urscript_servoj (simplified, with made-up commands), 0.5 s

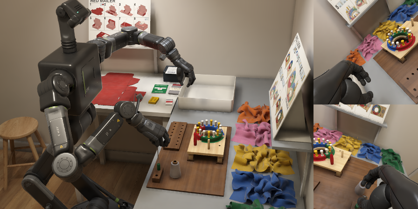R joints 30 44 -30 130 37 -86 64, 424 -167 170, 4 32 -95, 99 -13 0, 28, tips 15 25 124, 24 68 125, 7 68 125, -10 41 66, -22 39 60. L joints 79 79 -77 117 68 -59 34, 449 336 211, 0 -1 -100, -99 16 0, 20, tips 15 -29 124, 24 -64 125, 6 -65 125, -10 -40 66, -21 -39 60. Torso joints 331. Base. Camera 766 -1459 1039, -23 86 -46, 97 23 -5
right: servoj([0.5225, 0.7714, -0.5268, 2.2735, 0.6442, -1.5050, 1.1167])
right: rq_move(181)
right: set_thumb([0.015, 0.025, 0.124])
right: set_index([0.024, 0.068, 0.125])
right: set_middle([0.007, 0.068, 0.125])
right: set_ring([-0.010, 0.041, 0.066])
right: set_little([-0.022, 0.039, 0.060])
left: servoj([1.3704, 1.3715, -1.3499, 2.0437, 1.1950, -1.0361, 0.5951])
left: rq_move(202)
left: set_thumb([0.015, -0.029, 0.124])
left: set_index([0.024, -0.064, 0.125])
left: set_middle([0.006, -0.065, 0.125])
left: set_ring([-0.010, -0.040, 0.066])
left: set_little([-0.021, -0.039, 0.060])
set_torso([0.331])
set_base([0.000, 0.000, 0.0000])

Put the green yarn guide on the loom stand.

right: servoj([0.2610, 0.7951, -0.5211, 2.1989, 0.4850, -1.2210, 1.1336])
right: set_thumb([0.015, 0.026, 0.124])
right: set_ring([-0.010, 0.041, 0.065])
right: set_little([-0.021, 0.039, 0.060])
left: servoj([1.3705, 1.3710, -1.3500, 2.0445, 1.1936, -1.0374, 0.5964])
left: set_little([-0.021, -0.039, 0.059])
set_base([0.000, 0.000, -0.0002])
